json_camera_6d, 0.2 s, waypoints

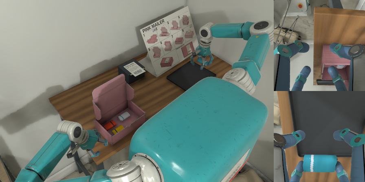R 364 -158 1491, -1 72 70, 3 -70 72, 74, tips 0 -40 123, 39 0 123, 0 47 124, -45 0 124. L -166 232 1120, 36 42 84, -93 17 31, 50, tips 0 32 123, 32 0 123, 0 -31 123, -32 0 123. Base. Camera 1841, -1 -72 -70
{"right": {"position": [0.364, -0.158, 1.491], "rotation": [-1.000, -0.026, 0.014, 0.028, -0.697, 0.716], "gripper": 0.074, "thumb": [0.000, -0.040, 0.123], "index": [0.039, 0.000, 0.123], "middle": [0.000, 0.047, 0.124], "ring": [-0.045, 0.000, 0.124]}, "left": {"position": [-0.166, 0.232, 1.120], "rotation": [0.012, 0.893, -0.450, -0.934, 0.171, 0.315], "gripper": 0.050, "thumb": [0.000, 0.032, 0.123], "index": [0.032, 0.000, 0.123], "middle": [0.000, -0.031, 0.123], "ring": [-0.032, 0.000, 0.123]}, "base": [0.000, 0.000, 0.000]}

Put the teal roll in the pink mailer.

{"right": {"position": [0.317, -0.125, 1.452], "rotation": [-0.979, 0.138, -0.153, -0.206, -0.681, 0.702], "gripper": 0.059, "thumb": [0.000, -0.040, 0.123], "index": [0.040, 0.000, 0.123], "middle": [0.000, 0.023, 0.120], "ring": [-0.021, 0.000, 0.119]}, "left": {"position": [-0.166, 0.232, 1.121], "rotation": [0.012, 0.893, -0.450, -0.933, 0.172, 0.315], "gripper": 0.050, "thumb": [0.000, 0.032, 0.123], "index": [0.032, 0.000, 0.123], "middle": [0.000, -0.031, 0.123], "ring": [-0.032, 0.000, 0.124]}, "base": [0.000, 0.000, 0.000]}
